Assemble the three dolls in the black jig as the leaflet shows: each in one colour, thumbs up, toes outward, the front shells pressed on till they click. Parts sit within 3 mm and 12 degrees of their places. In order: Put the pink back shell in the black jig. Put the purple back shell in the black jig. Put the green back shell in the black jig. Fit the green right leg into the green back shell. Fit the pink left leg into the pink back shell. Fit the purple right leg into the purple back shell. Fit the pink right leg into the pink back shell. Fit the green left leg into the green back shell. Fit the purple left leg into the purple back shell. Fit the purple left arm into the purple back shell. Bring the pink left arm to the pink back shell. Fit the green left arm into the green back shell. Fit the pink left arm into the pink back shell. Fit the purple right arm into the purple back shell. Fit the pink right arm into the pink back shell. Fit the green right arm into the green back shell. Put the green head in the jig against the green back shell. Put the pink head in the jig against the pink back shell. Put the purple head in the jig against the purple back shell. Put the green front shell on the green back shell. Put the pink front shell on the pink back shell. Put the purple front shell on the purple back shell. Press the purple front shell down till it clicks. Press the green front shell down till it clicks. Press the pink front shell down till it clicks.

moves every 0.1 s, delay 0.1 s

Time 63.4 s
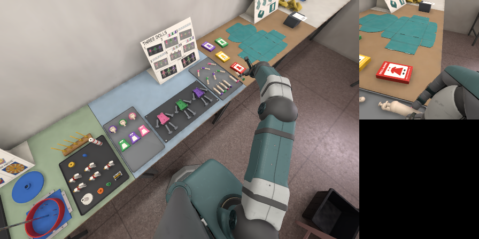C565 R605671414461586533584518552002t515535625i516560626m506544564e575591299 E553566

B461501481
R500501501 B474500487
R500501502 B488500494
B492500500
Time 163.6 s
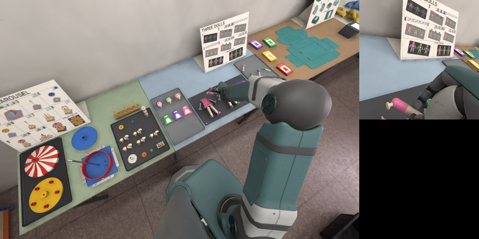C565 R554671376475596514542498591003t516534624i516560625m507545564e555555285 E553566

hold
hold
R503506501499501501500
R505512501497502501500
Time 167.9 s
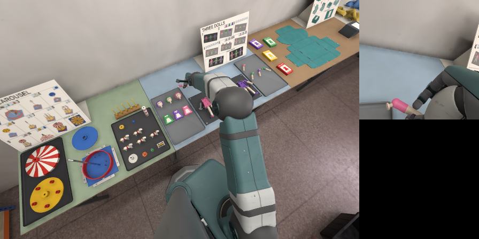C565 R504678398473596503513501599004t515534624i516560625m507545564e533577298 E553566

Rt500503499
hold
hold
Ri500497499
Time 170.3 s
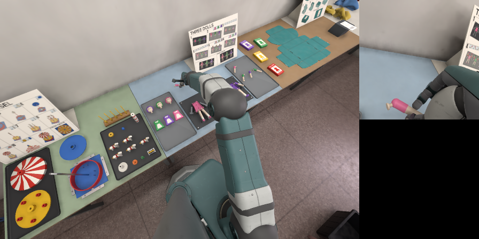C565 R501678398473596503512500599003t516534624i516560625m507545564e532577298 E553566

hold
B501500500
B503500499
Ri500497500 B504500499
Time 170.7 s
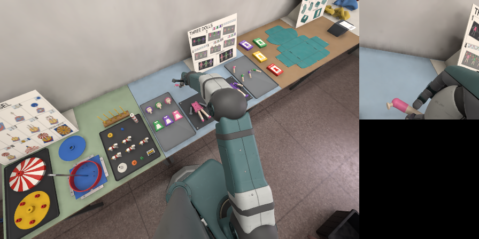C565 R501678399473596503512500599003t516534624i516560624m507545564e532577298 E553566

Rt500503499 B505500498
Rt500503498 B507500497
B509500497
B510500496
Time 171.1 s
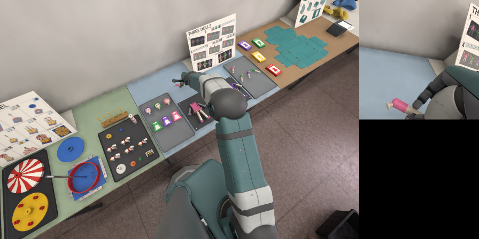C565 R501678399473596503512500599003t516534624i515561625m507544564e532577298 E553566

Rt500502499 B510500496
Ri501496499 B510500496
Rt500502500i501496498 B511500496
Ri501496498 B511500496
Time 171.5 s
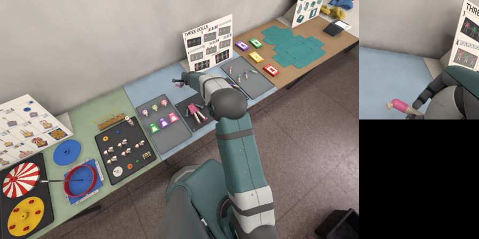C565 R501678399473596503512500599003t516534623i516560625m507544564e533577298 E553566

B511500496
Rt500500501i499500500m499499510 B509500496
Rt500503500i500498500m499499509 B508500497
Rt500505499i500497500m500500504 B507500497
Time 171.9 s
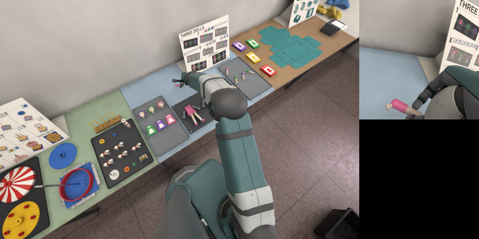C565 R501678399473596503512500599004t515533624i516560624m506543569e532577298 E553566

Ri501496499m500500497 B507500498
Rt500503499i500497499m500500497 B505500498
Ri500498500m500500498
Rt500502500i500499500 B502500499
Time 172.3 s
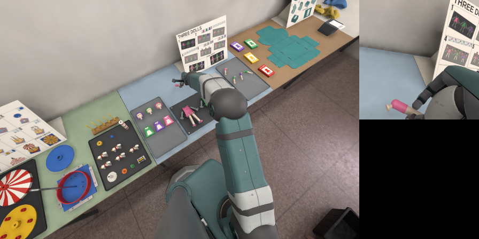C565 R501678399473596503512500599003t515534624i516560625m506543569e532577298 E553566

Rt500501500m500500501 B506500498
Ri500499500 B515500495
Rt500501500m500500502 B525500491
Rm500500502 B535500487
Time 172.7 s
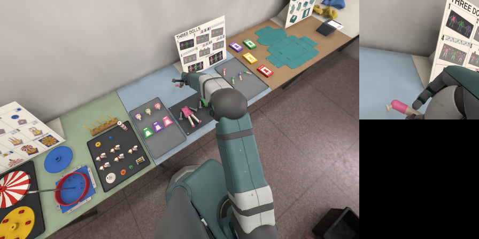C565 R501678399473596503512500599004t515533624i516560625m506543569e533577298 E553566

Ri500499500m500500502 B544499483
B553499480
R502500500t500500499m500500501 B560499478
Rm500500501 B565499477
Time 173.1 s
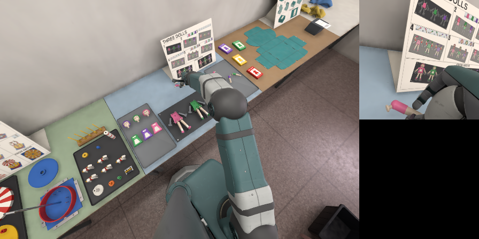C565 R501678399473596503512500599004t515533625i515561626m506543571e533577298 E553566

R501499500500500500500 B569498474
B572498473
B573498474
R500500500t500501500m500500501 B573498475
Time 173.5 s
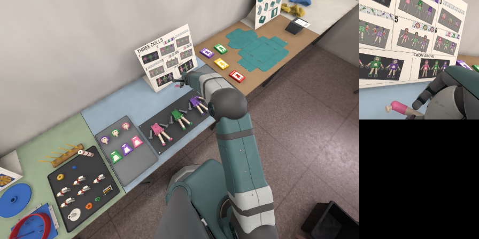C565 R501678399473596503512500599004t515533624i515561626m507543572e536577300 E553566

B571498475
B567499476
B561499478
B555499480
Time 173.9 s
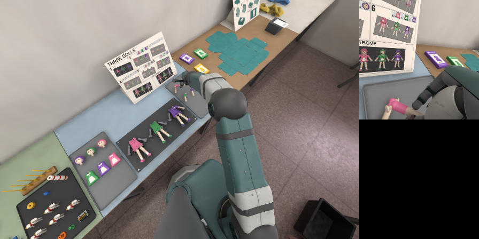C565 R501678399473596503512500599004t515533624i515561626m507543573e535577300 E553566

B548499482
R499500499 B539499486
B529499489
B519500494
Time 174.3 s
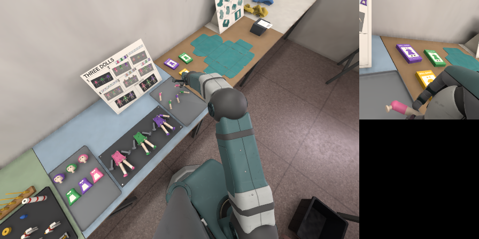C565 R501678398473596503512500599004t515533624i515561626m507543573e533577298 E553566

hold
hold
hold
hold
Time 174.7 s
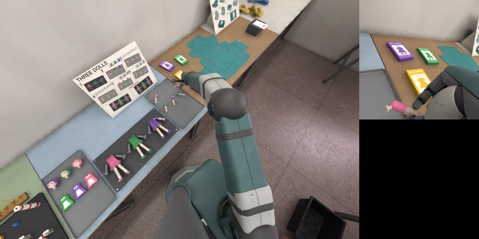C565 R501678399473596503512500599004t515533624i515561626m507543573e532577298 E553566

hold
hold
hold
R501505495
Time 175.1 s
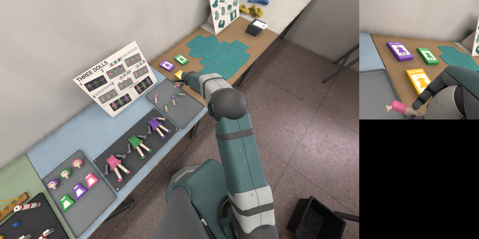C565 R501678399473596503512500599004t515533624i515561626m507543573e532577298 E553566

R502511490500501501500t500500501i500500499
R503519485500502502500t500499500i500501500
R503523484t500497500i500503500
R502525488500501501500t500496499i499504500
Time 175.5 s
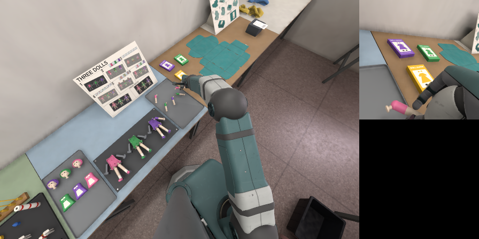C565 R502684394471596504513500599005t515532624i516561625m507543573e532577298 E553566

R501523494t500497500i499505500
R501520498i499503500m500500501
R501516500i500501500
R500512500
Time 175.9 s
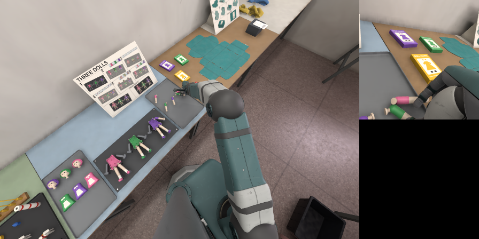C565 R502692392471596504514500599011t515529624i515565625m507543573e532581299 E553566

R500507500
R500503500
hold
hold
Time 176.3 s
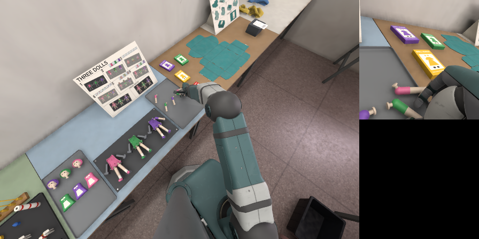C565 R502695392471596504514500599011t515529624i515565625m507543574e531584301 E553566

Rt500505500i500495500
hold
Ri500495500
Rt500504500i501495500
Rt500504500i501495500
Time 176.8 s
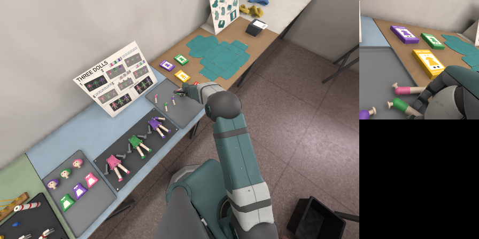C565 R502695392471596504514500599005t515532624i515560626m507543574e531584300 E553566

Rt500501499i500498499
Rt501505498i501495498m500500498
Rt501506498i501494498m500500497
Ri501495499m500500497
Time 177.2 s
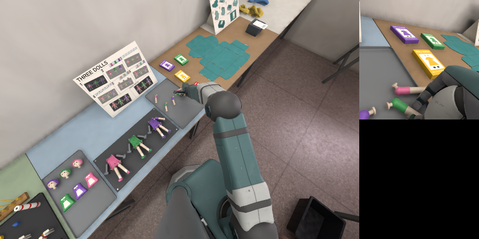C565 R502695392471596504514500599003t515533624i516559625m507544573e531584300 E553566

Rt500504499i500497499m500500497
R500498500m500500497
R500496500m500500497
R500488500
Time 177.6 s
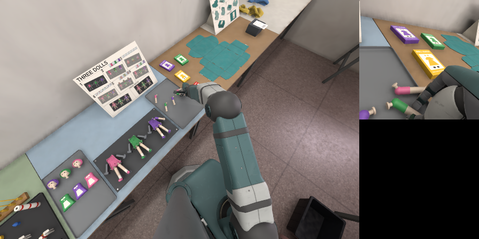C565 R502695392471596504514500599003t515533624i516559625m507544570e531583300 E553566

R500479499
R498472494501499500500
R496470485501498500500
R492473473501497499500
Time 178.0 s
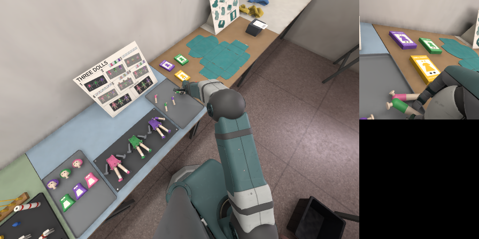C565 R502688391471596504514500599003t515533624i516559625m507544568e532578298 E553566

R488478461502495499500
R487483453502494499500
R487485449502493499500i500496499
R488485450502493499500t501505499i501495499m500500499
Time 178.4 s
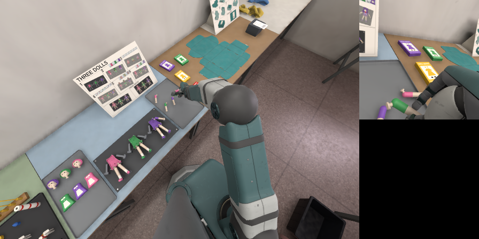C565 R498678375472596506506496600003t515533624i516559625m507544568e530560287 E553566

R490486450502493499500t500506499
R492488457502494499500i501494498m500501498
R494491468501496499500t500507498i501493498m500501498
R496495481500498500500t501507498
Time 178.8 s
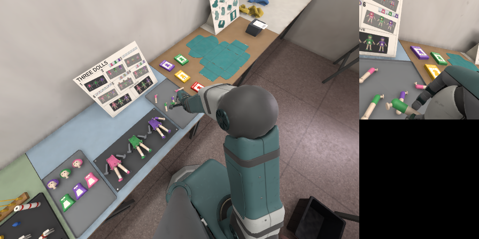C565 R495672356473596507497492600003t515533624i516558625m507544567e530550278 E553566

R497498492500499500500t501506498i501494498m500500499
Rt501504499i501496499m500499500
Rm500499501
Ri500496499m500499502
